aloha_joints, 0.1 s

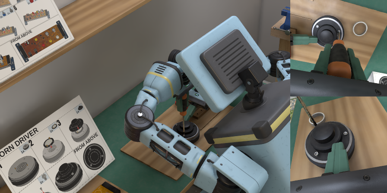R joints 106 54 -80 110 121 -46 -53, 488 -89 68, -1 84 -54, 100 1 1, 0. L joints 140 11 -81 93 -72 101 -93, 443 -12 205, -1 0 -100, -2 100 0, 29. Torso joints 313. Base. Camera -457 1145 1360, 55 -58 -60, -76 -64 -7
[2.443, 0.187, -1.411, 1.631, -1.250, 1.761, -1.619, 0.26, 1.855, 0.934, -1.402, 1.922, 2.117, -0.799, -0.924, 0.00, 0.313, 0.000, 0.000, 0.000]

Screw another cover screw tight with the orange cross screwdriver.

[2.497, 0.193, -1.472, 1.630, -1.209, 1.711, -1.116, 0.00, 1.856, 0.930, -1.413, 1.920, 2.105, -0.803, -0.916, 0.00, 0.312, 0.000, 0.000, 0.000]
